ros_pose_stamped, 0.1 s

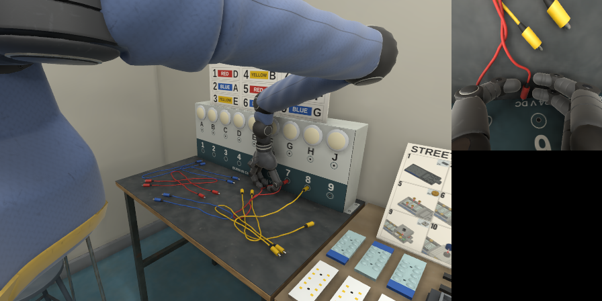R 834 -337 3, 10 -7 -99, 59 80 0, 20, tips 0 -22 158, 15 20 158, -15 21 159. Base. Camera -148 -495 511, 89 30 -33, 32 -95 -1
pose: {position: {x: 0.8341, y: -0.3366, z: 0.0026}, orientation: {x: 0.312, y: 0.948, z: -0.019, w: 0.059}}
gripper: {position: 0.0204}
thumb: {thumb_x: 0.0000, thumb_y: -0.0221, thumb_z: 0.1584}
index: {index_x: 0.0152, index_y: 0.0202, index_z: 0.1582}
middle: {middle_x: -0.0152, middle_y: 0.0213, middle_z: 0.1593}
base: {forward: 0.0000, left: 0.0000, turn_left: 0.000}

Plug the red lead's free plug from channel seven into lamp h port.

pose: {position: {x: 0.8328, y: -0.3366, z: -0.0028}, orientation: {x: 0.311, y: 0.948, z: -0.020, w: 0.060}}
gripper: {position: 0.0171}
thumb: {thumb_x: 0.0000, thumb_y: -0.0201, thumb_z: 0.1574}
index: {index_x: 0.0152, index_y: 0.0188, index_z: 0.1601}
middle: {middle_x: -0.0152, middle_y: 0.0194, middle_z: 0.1590}
base: {forward: -0.0001, left: 0.0000, turn_left: 0.000}
